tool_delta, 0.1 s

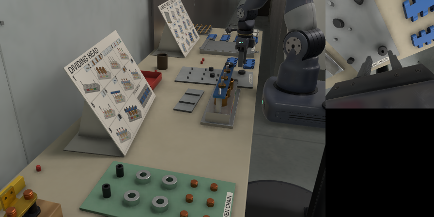R 358 484 1399, 0 100 -1, 46 1 89, 46. Base. Camera 551, 0 46 89, 100 1 0

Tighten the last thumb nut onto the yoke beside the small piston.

R500501504499500499500
